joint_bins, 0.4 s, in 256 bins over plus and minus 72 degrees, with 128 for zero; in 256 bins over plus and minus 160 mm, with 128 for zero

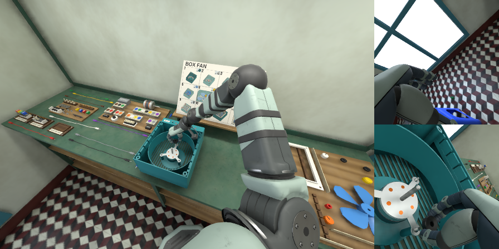R joints 127 24 0 98 -24 -18 -71, 520 -208 86, 1 0 -100, 50 87 1, 19, tips 12 23 104, 19 54 105, 6 55 105, -9 36 47. L joints 153 33 -104 127 -58 8 -34, 141 589 169, 0 0 -100, -63 -78 0, 81, tips 13 10 103, 18 -89 104, 3 -89 105, -11 -90 102. Torso joints 719. Base. Head -31 46. Camera 122 -41 654, 60 -36 -72, -52 -86 0

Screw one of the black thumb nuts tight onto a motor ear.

125 129 128 128 127 130 126 11 128 128 128 128 128 128 128 128 128 128 128 128 128 128 128 128 128 128 128 255 128 128 128 128 128 128 128 128 128 128 128 128 128 128 128 128 128 128
